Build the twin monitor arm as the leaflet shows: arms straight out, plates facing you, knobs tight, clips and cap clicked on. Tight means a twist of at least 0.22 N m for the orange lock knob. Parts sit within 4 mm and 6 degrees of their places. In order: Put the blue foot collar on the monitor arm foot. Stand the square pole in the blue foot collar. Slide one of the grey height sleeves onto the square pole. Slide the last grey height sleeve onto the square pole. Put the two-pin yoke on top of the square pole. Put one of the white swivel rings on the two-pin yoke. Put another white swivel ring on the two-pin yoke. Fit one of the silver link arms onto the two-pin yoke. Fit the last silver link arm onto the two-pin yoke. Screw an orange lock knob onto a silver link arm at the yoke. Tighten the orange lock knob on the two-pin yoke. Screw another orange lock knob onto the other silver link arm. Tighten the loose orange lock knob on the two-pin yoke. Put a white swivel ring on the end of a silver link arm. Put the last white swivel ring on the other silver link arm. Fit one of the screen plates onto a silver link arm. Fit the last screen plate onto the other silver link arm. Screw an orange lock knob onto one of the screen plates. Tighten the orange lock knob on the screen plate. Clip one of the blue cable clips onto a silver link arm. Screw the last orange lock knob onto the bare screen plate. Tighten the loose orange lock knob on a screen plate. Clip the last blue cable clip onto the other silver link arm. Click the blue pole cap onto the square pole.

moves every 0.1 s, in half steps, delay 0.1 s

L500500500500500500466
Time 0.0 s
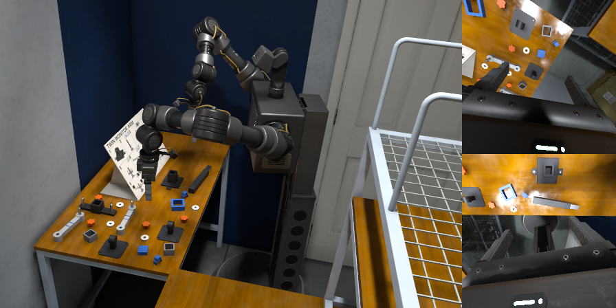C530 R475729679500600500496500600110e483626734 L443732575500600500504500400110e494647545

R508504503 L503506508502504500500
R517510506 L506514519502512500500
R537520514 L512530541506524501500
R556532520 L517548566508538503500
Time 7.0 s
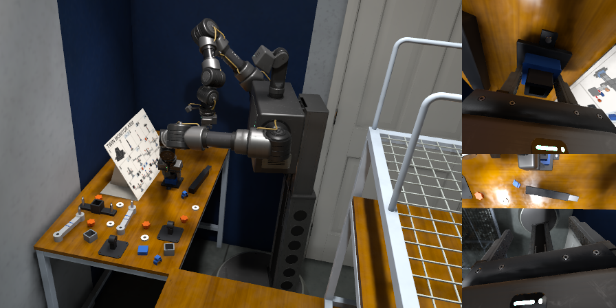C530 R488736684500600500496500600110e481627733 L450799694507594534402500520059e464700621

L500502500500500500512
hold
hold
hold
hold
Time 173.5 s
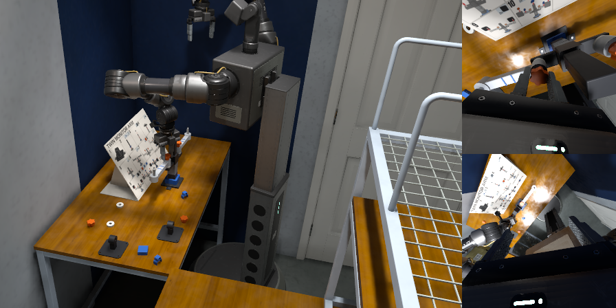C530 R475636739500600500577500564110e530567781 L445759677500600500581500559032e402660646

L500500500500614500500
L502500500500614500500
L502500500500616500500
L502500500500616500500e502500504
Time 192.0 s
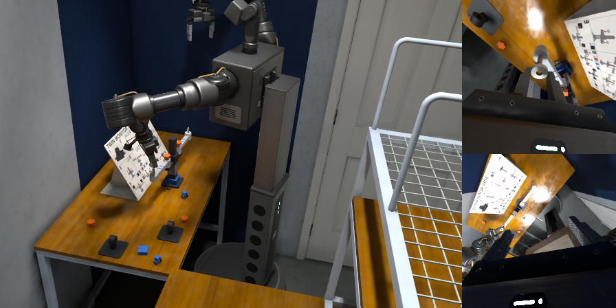C530 R475636739500600500577500564110e530567781 L435748644523597512453500588031e418658580

hold
L502508500
L502518500
L502526500
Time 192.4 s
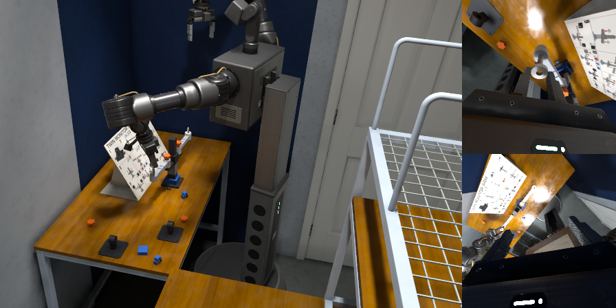C530 R476636739500600500577500564110e530567781 L436749644523597512453500588031e418658580

L500528500e495508510
L500536500
L500544500500502502500
L500540500
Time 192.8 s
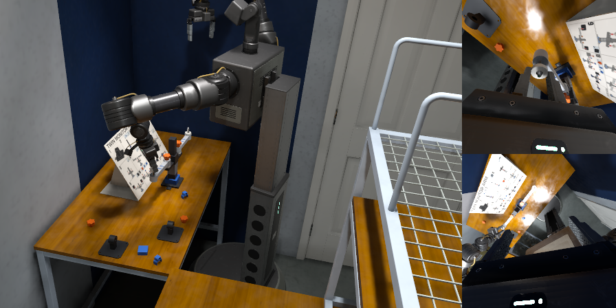C530 R476636739500600500577500564110e530567781 L436755644523597512453500588031e417660581

L500528500
hold
L502504500
hold
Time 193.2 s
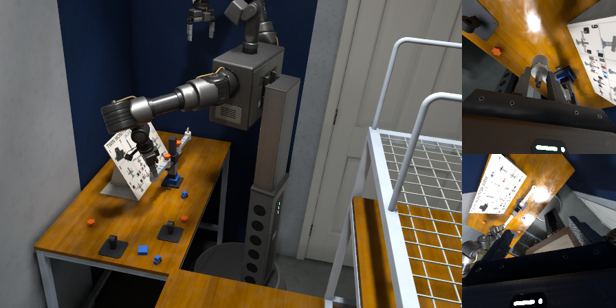C530 R475636739500600500577500564110e530567781 L436760644523597512454500589031e416664583

hold
hold
L500500500500500500512
hold
hold
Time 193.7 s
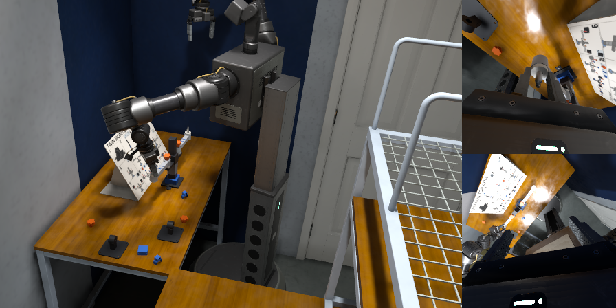C530 R476636739500600500577500564110e530567781 L436760644522597512454500589035e417664583

L500500500
L500492500
L500478500
L483470494502504502505
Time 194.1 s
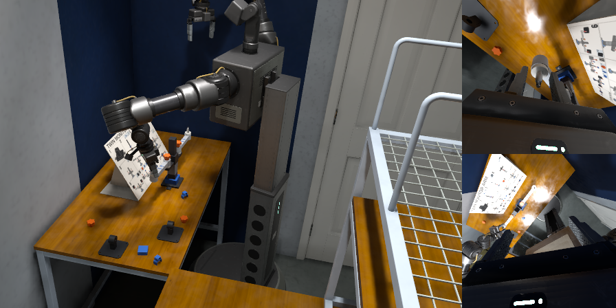C530 R476636739500600500577500564110e530567781 L436759644522597512454500589043e417664582

L452474483503510506500
L419492469505518513500
L396516457502526516500
L387534444500528520500
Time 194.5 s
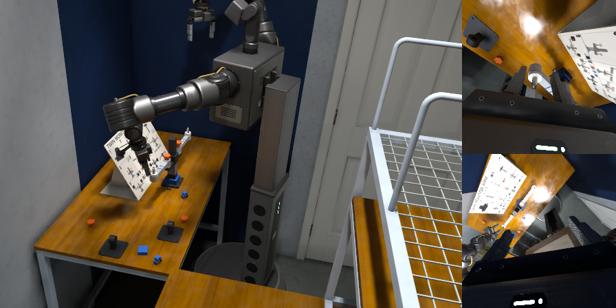C530 R476636739500600500577500564110e530567781 L425756640518598512461496592048e419660579

L386546434495528526500e507500491
L408556418488526533500e516510480
L442564403483526544500e530514465
L494562401482524554500e555524439
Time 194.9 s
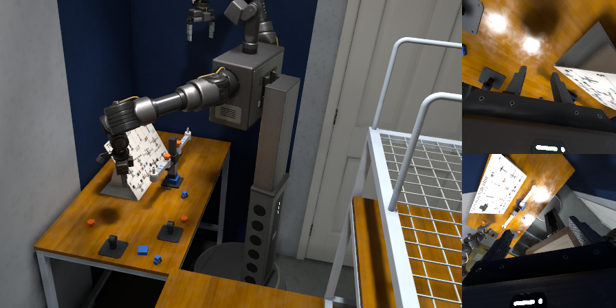C530 R475636739500600500577500564110e530567781 L405765627503600506480495598048e421661576

L546554410488522559500e579524420
L572536431493516552500
L567516455498510538500
L553506475499506526500
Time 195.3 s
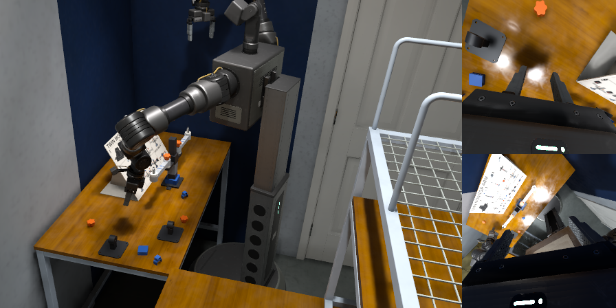C530 R476636739500600500577500564110e530567781 L413774611469595500495498600048e433665563

L546506485502506522500
L544506487500508520500
L542504482500508520500e534522479
L544502485502508518500e527538491
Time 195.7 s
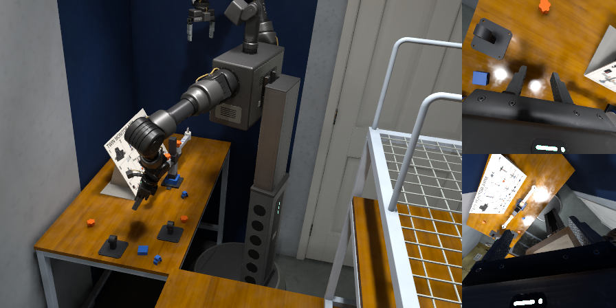C530 R475636739500600500577500564110e530567781 L422776608456590502500498600048e442667556

L544502485502506518500e522554498
L544502487502506520500
L544502487502506520500
L541502488502506520500
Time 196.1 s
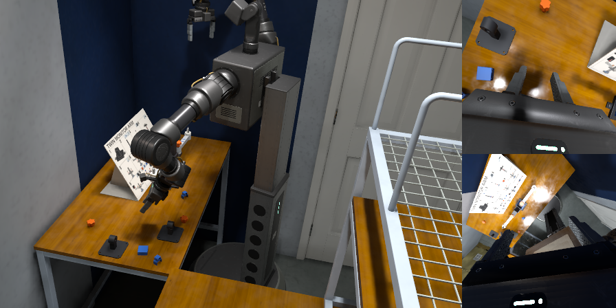C530 R476636739500600500577500564110e530567781 L431776605446584504504498600048e447676556

L537502490502506518500e533568508
L535502494502506516500e545554497
L533500493501506514500e562538484
L533500493501504514500e573530476
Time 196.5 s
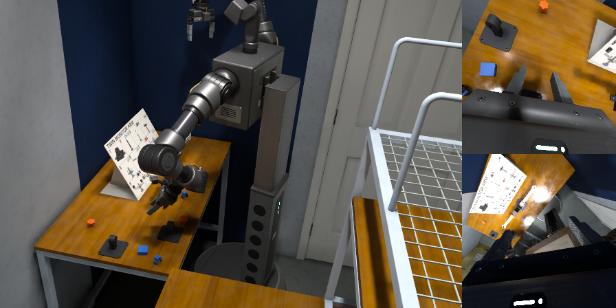C530 R475636739500600500577500564110e530567781 L438776603437577508509497600048e452688557

L531500493501504514500e577522474
L531500493501504514500e573518478
L531498493501504512500e570512481
L535500492503506514500e572512483
